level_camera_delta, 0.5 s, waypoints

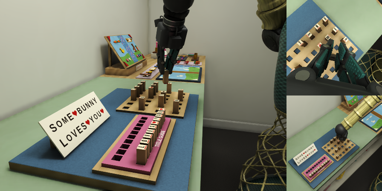R 75 126 744, -9 90 42, 97 -1 23, 15. Camera 1036, 0 30 95, 100 -1 0

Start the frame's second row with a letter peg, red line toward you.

R466484426499391499493
